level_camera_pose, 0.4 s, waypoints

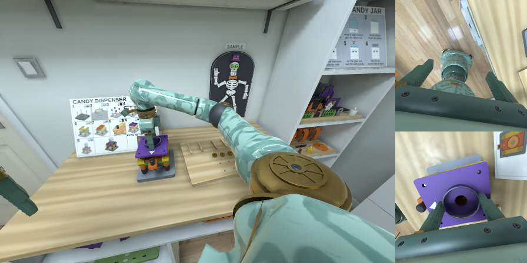R -194 337 465, -1 100 1, -18 -1 98, 71. L -280 194 54, 0 100 0, 51 0 86, 110. Base. Head -60 32. Camera 479, 0 53 85, 100 0 0
R451584366499600501482499598071 L430549263500600500551500586110 B500500500 E500500

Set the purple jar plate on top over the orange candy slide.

R451585366499600501482499598062 L430548263500600500551500586110
